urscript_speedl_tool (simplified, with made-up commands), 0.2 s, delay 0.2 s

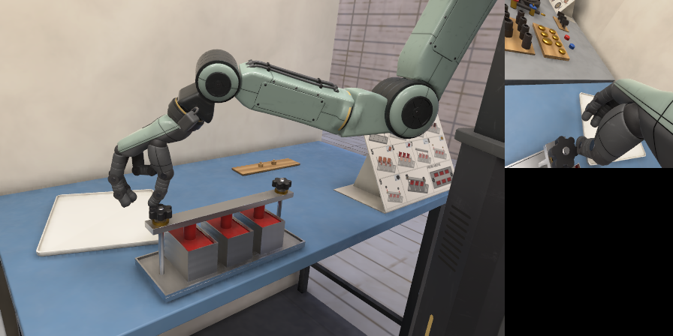R -180 294 633, -2 100 0, -98 -2 21, 30, tips 22 37 147, 31 86 150, 8 86 150, -13 48 79. Base. Camera 448, 2 33 94, 100 -6 0

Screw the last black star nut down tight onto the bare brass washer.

speedl(in_tool([0.083, -0.034, 0.002, 0.03, -0.01, -0.07]), a=5)
rq_move(157)
set_thumb([0.004, -0.021, 0.003])
set_index([0.000, 0.000, 0.000])
set_middle([0.000, 0.000, 0.000])
set_ring([0.000, 0.000, 0.000])
set_base([0.000, 0.000, 0.00])
